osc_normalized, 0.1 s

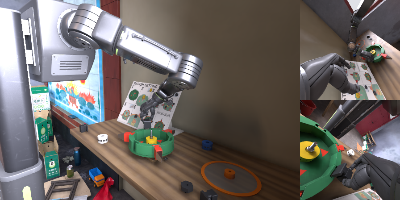R 418 -94 113, 12 19 -97, -81 58 1, 12, tips 13 22 104, 13 55 105, 5 38 52, -9 36 47, -18 35 43. L 470 97 399, 0 0 -100, -17 99 0, 33, tips 12 -7 104, 12 -70 105, 5 -36 62, -8 -34 55, -18 -33 50. Base. Camera -192 -699 407, 71 67 -21, 69 -72 2

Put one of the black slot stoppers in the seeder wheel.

[0.001, 0.000, -0.021, 0.000, 0.000, 0.000, 1.00, 0.000, 0.000, 0.000, 0.000, 0.000, 0.000, 0.000, 0.000, 0.000, 0.000, 0.000, 0.000, 0.000, 0.000, 0.000, 0.000, 0.000, 0.000, 0.000, 0.000, 0.000, 0.18, 0.000, 0.000, 0.000, 0.000, 0.000, 0.000, 0.000, 0.000, 0.000, 0.000, 0.000, 0.000, 0.000, 0.000, 0.000, 0.000, 0.000, 0.000]
